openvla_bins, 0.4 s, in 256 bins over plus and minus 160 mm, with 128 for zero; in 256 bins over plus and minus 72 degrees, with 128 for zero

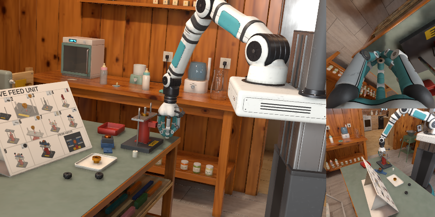R 20 117 1945, -8 97 22, -94 -15 31, 14, tips 0 -14 147, 13 -5 146, 8 12 147, -8 13 147, -14 -4 146. Camera 565, 8 -97 -22

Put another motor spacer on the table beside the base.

127 131 129 128 127 128 0 128 128 128 128 128 128 128 128 128 128 128 128 128 128 128
